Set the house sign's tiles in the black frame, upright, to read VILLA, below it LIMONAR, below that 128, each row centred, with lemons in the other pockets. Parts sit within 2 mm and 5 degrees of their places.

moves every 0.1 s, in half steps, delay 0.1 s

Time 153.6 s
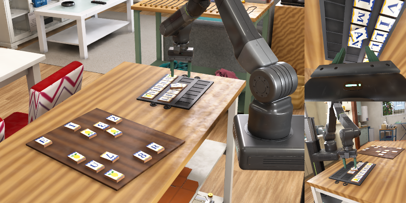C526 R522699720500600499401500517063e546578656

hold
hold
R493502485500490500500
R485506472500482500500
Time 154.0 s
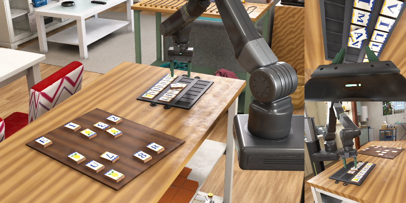C526 R521699720500600499401500516063e546578656

R478506462502478500500
R478506460502478500500
R485504470502484500500
R492502483502490500500
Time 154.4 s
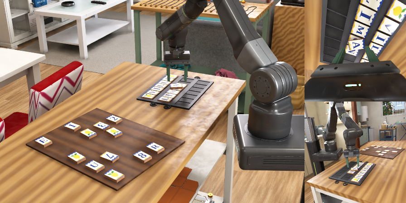C526 R517701712500600500400500500063e543577653

R497500492
hold
hold
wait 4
R502508498
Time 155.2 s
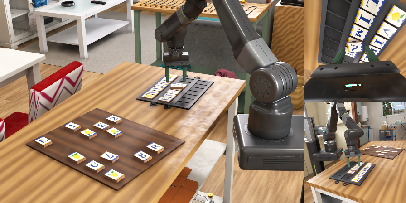C526 R516701711500600500400500497063e542576651

R504518500
R504522500
R502518500
R500514498
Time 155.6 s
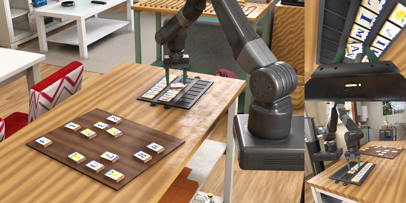C526 R516705711500600500400500497063e542578653

R500510498
hold
hold
hold
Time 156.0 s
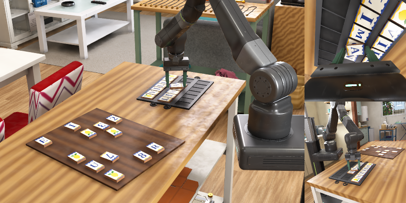C526 R516707711500600500400500497063e541580654

R502498498500500500478
hold
hold
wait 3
R500492498
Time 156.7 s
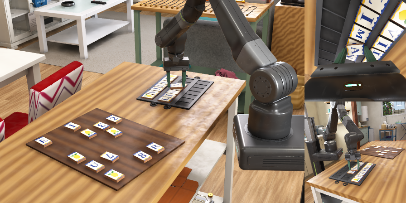C526 R516707711500600500400500497054e541580654

R500480498
R506470505500506502500
R513466513500520502500
R519472528500530500500
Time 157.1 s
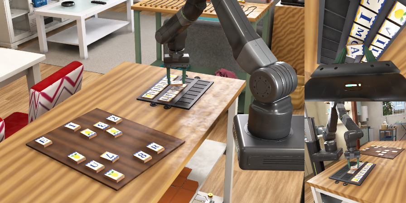C526 R517703712500600500400500501054e542578653

R528482541498532498500
R532494547498532500500
R530508543498532500500
R525518535498528498500
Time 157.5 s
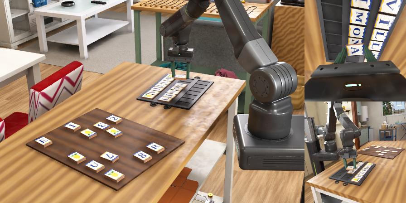C526 R522700722500600499403500526054e546579657

R518522524498526498500
R511520515498522500500
R505514507498514500500
R504506500498506500500
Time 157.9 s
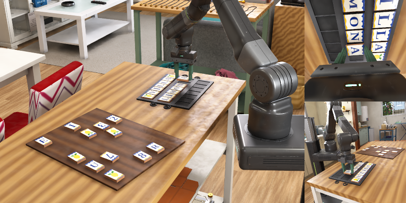C526 R525705727500600496410502543054e547584663

R502500498
hold
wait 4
R500510498
R500522498
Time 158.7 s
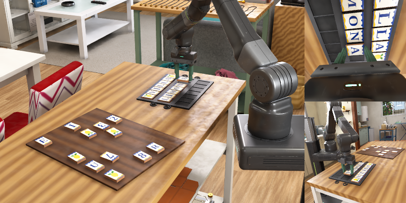C526 R526705727501600496410502544054e547585663

R500518500
R500508502502500500500
R500502500506500501500
R500502498508500501500
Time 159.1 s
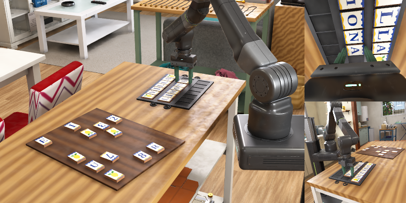C526 R525709727501600496410502544054e546587665

hold
hold
hold
R502500498500500500510
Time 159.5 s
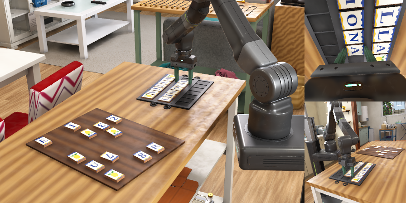C526 R525709727500600500410500544054e545586664

R502500498500500500509
hold
hold
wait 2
R500492498
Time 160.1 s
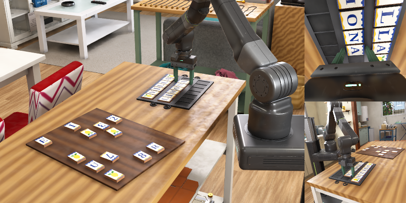C526 R525710727500600500410500544063e546586664

R500476498
R499464490502502500500
R497458474500504500500
R492460455500504500500
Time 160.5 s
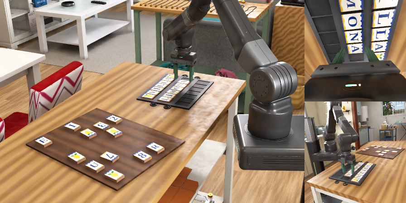C526 R525704726500600500411500545063e546583662

R486466436500504500500
R482476418500506500500
R479484406500506500500
R478492399500504500500
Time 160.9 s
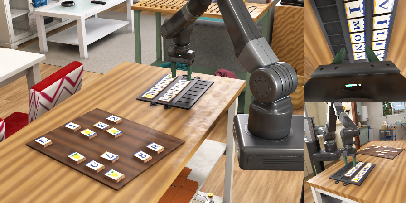C526 R521698711500600500413500549063e546574652

R478496397500504500500
R480498398500506500500
R480498400500506502500
R478498399500504502500
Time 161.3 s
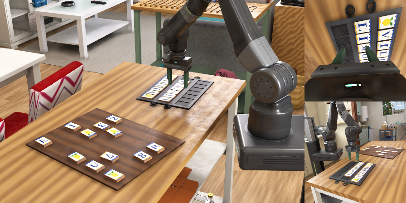C526 R516698688500600501415500552063e544567639

R478498397498504500500
R478498397498506500500
R478498399500506500500
R478500397500504500500
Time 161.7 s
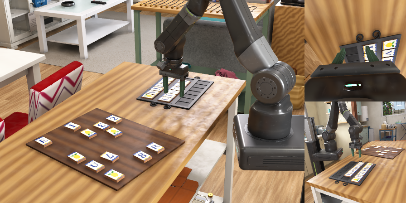C526 R511697666500600500417500555063e542562627

R478498397500504500500
R478498399498504502500
R478498399498506502500
R478500399
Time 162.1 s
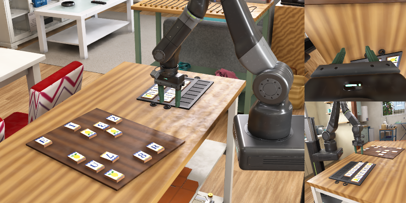C526 R506697644500600500419500558063e540559614

R480500398500504500500
R478498399500506500500
R478498399498506500500
R478500399498504500500
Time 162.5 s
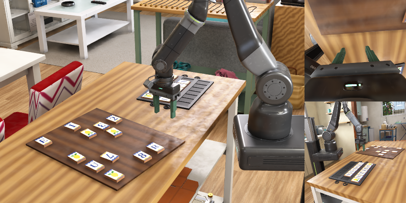C526 R501697622500600501421500561063e539558601

R478500399498504502500
R477500401498506502500
R479504408
R482510418500504500500
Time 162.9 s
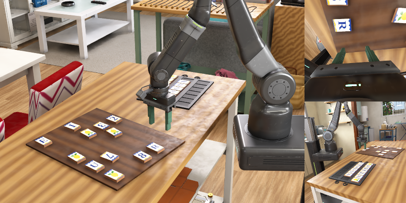C526 R495698600500600500423500564063e538558588

R485516430500506500500
R487518445498506500500
R492520461
R494518477498502502500
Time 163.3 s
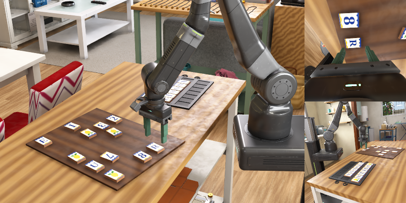C526 R492701586500600500426500567063e535561579

R499512488
R501504494500502500500
hold
hold
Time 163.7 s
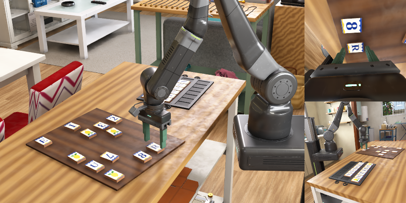C526 R491704583500600500427500568063e533562577

R502500502
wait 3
R502500502
hold
R502498502
hold
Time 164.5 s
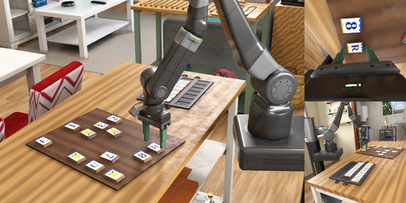C526 R491704583500600500427500568063e532563577

hold
R504512500
R504522500
R502520500
R500514500
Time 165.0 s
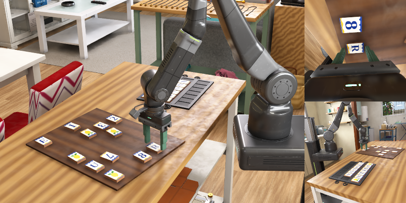C526 R492707584500600500427500568063e530564576

hold
R502500500
hold
hold
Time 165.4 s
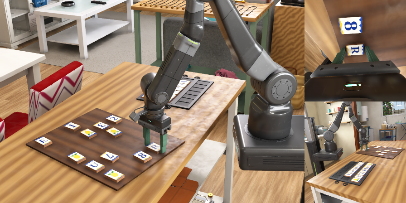C526 R492709583500600500427500568063e528565576

R502498500500500500478
hold
hold
hold
hold
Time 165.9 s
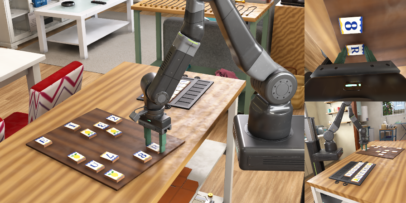C526 R492708583500600500427500568054e529565576

R502486502
R502472504
R506464517500498500500
R511462535500496500500
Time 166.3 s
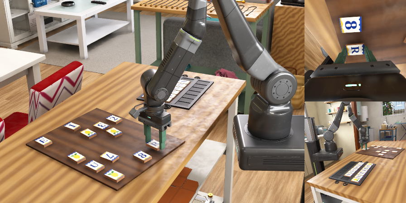C526 R492705584500600500427500568054e531563577

R517468558500494500500
R521476578500494500500
R525484595500496500500
R528488603500496500500
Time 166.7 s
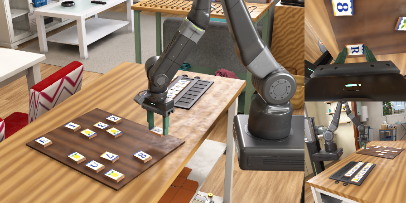C526 R495699598500600500424500565054e537559585

R528494607502494500500
R528498607502494500500
R528500607502496500500
R528500607502496500500
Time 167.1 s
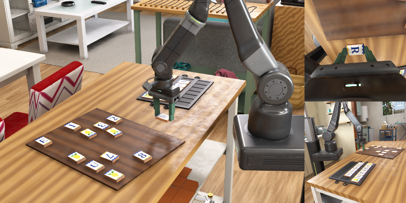C526 R501697622500600499422500562054e539557598

R528500607502494500500
R528498607502494500500
R528498607502494500500
R528500607
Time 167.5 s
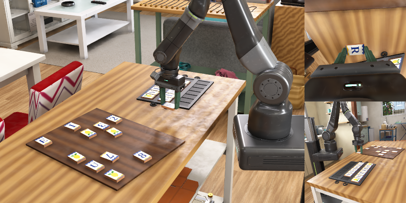C526 R507697645500600500419500559054e541558611

R526500607500496498500
R526500607500494498500
R528500607502494500500
R528498607502494500500
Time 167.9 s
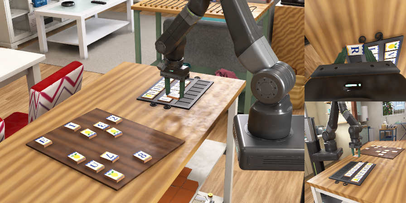C526 R513698669500600499417501556054e543562625

R528498607
R526500607502496500500
R526500605502494500500
R528498603502494500500
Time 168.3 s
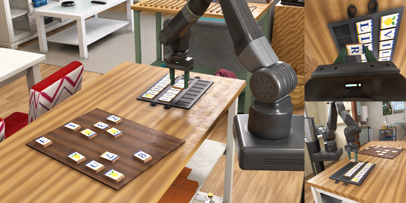C526 R519698693500600500415500553054e545566639

R528498603502496500500
R528498603500496500500
R527502599500496500500
R523508593498494500500
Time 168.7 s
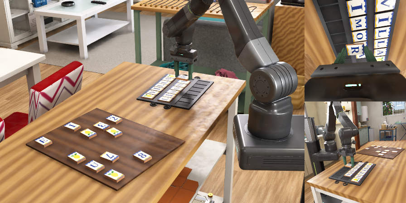C526 R525698716500600499413500549054e548574652

R521516578498494500500
R518522564498496500500
R514524546500496498500
R509522531498496498500
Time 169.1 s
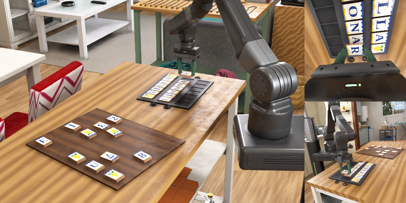C526 R529702733500600497411501546054e549584664

R506516517
R503510508498498502500
R502504500
R500500498500500500500
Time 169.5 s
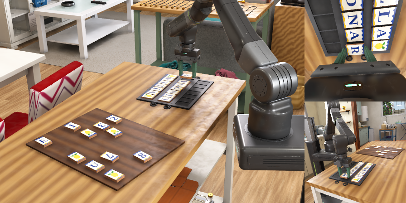C526 R530706737500600496410502544054e549589669

hold
hold
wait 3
R500496496
hold
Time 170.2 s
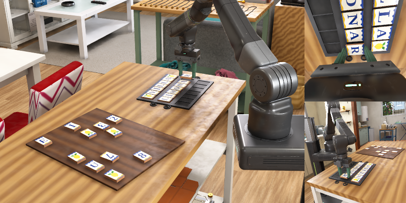C526 R530706736501600496410502544054e549589669

hold
hold
R502512498
R502522498
R500518500
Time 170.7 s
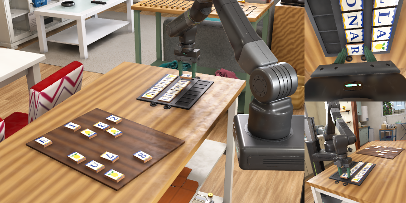C526 R530707736501600496410502544054e549589669

R498506502502500500500
R500502500506500501500
R502502496508500501500
R502502496506500501500
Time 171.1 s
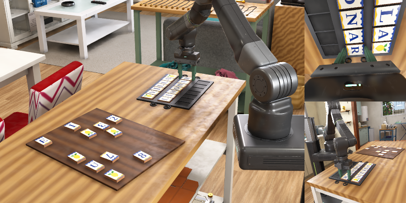C526 R530709737501600498410502544054e548591670

hold
hold
R500500498500500500510
R500500498500500500509
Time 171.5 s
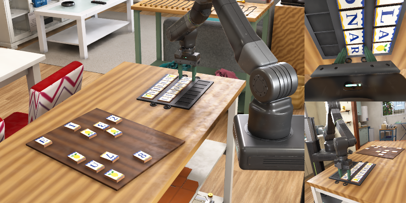C526 R530709736500600500410500544054e548590669

hold
hold
R502496498
R502484498
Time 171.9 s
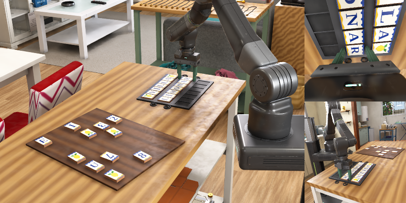C526 R530710736500600500410500544063e548590669

R500470496500498500500
R493460485500484500500
R485458470500470500500
R472464453500464500500
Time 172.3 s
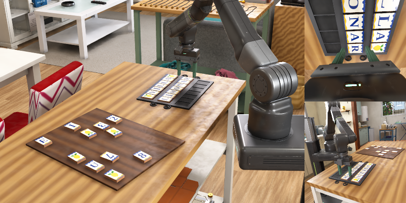C526 R529703734500600500407500537063e549586666

R462472438500462500500
R455480425500464500500
R450486419500464500500
R448494415500462500500
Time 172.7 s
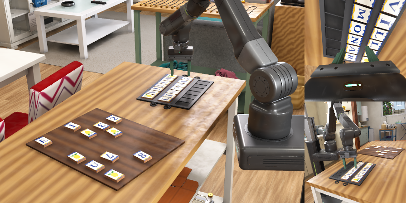C526 R520698720500600501400500509063e546579657

R448498415500462500500
R450498415498464500500
R450498415498464502500
R450498415500464502500
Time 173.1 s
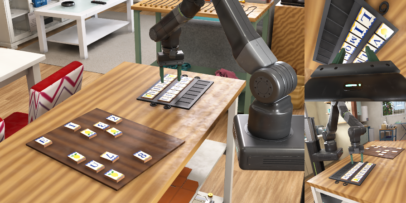C526 R508698702500600500402500481063e541574646

R448498415500464500500
R448498415500464500500
R450500415500464500500
R450498415498462500500
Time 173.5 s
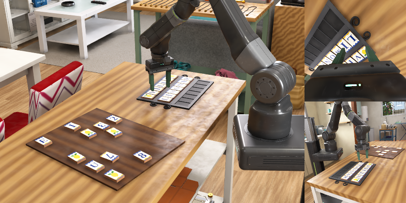C526 R496698683500600501411500454063e535570635

R448498415498462502500
R450498415500464502500
R450498415500464500500
R448498415500464500500
